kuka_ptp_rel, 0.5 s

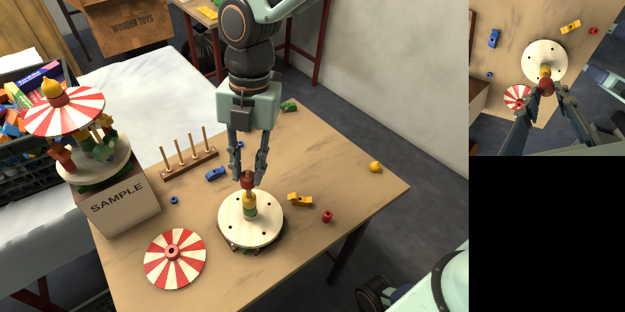R joints 0 17 18 114 5 54 -117, 409 148 208, -11 13 -98, -76 -65 0, 30. Torso joints 356. Base. Camera 105 330 656, 59 -31 -75, -53 -85 -7

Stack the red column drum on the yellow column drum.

PTP_REL {A1 -0.35, A2 3.89, A3 -0.26, A4 2.02, A5 -0.97, A6 -5.79, A7 0.08}
GRIP(22.0)
